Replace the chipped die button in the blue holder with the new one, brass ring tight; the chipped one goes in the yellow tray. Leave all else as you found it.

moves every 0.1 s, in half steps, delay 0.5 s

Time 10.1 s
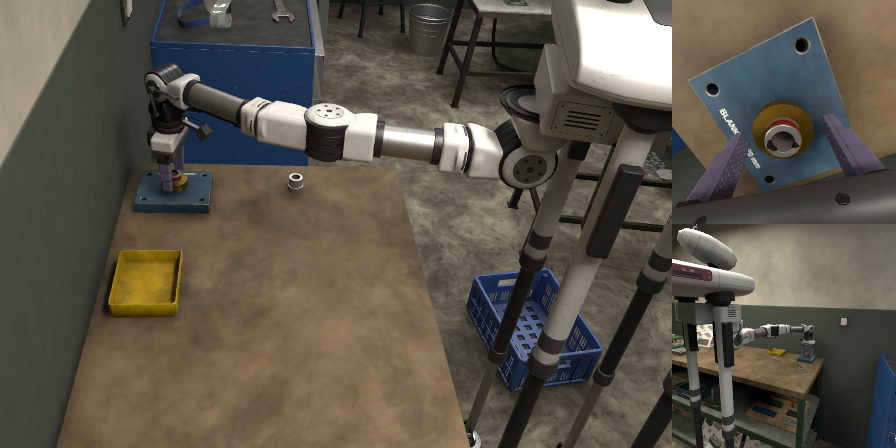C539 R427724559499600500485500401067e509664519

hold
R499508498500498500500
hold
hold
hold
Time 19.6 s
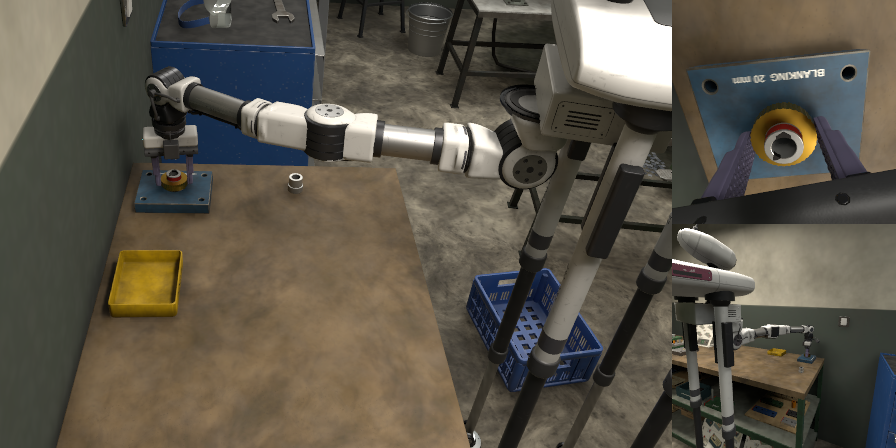C539 R427726559500600499595500531057e509665520

R498500497496382501500
R498500497496382501500
R498500497496382501500
R498500497497384500500
R498500497497384500500
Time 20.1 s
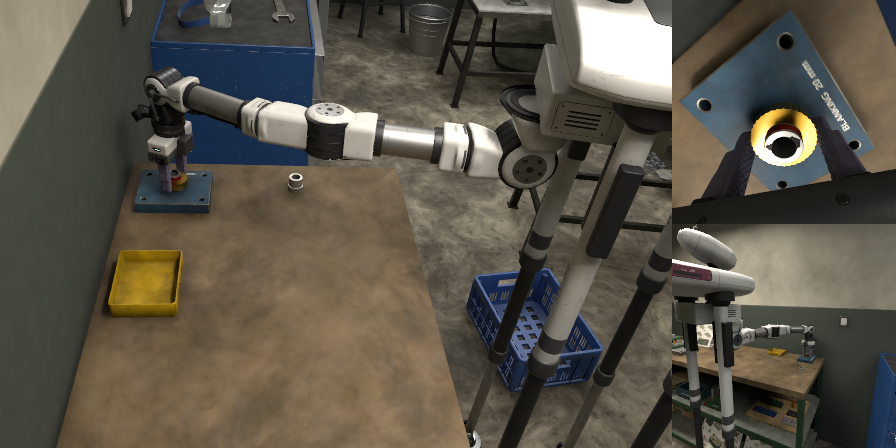C539 R427725559501600500521500598057e509665521

R498500497497382500500
R498500497497382500500
R498500497497382500500
R498500497499382498500
R498500497499382498500
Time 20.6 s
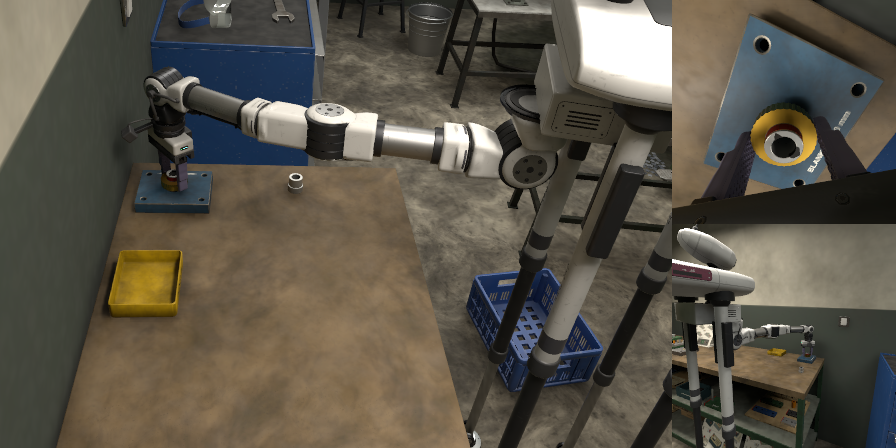C539 R427725559501600501426500568057e509665520

R498500497499390498511
R499500498499426498500
R499500498499472498500
R500500500500536500500
R502500499502586499500
